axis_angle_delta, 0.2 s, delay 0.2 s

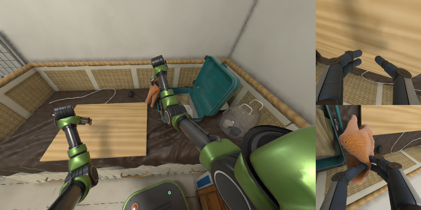R 818 -221 288, 44 31 -84, 8 92 38, 2, tips 0 -11 144, 12 8 146, -12 8 146. L 692 338 140, 32 -29 -90, 23 95 -22, 30, tips 0 24 145, 12 -23 146, -12 -23 146. Base. Head -18 46. Camera 112 -24 793, 66 -21 -72, -31 -95 0

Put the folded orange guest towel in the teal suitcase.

right position: 3.6 -1.0 0.0; rotation: -0.22 -0.66 0.72 0.5; gripper: 0.0; thumb: 0.0 2.6 -1.5; index: 0.0 -2.3 -1.2; middle: 0.0 -2.1 -1.1
left position: 0.0 0.0 0.0; gripper: 3.0; thumb: 0.0 0.1 0.0; index: 0.0 0.0 0.0; middle: 0.0 0.0 0.0
base: 0.0 0.0 0.0
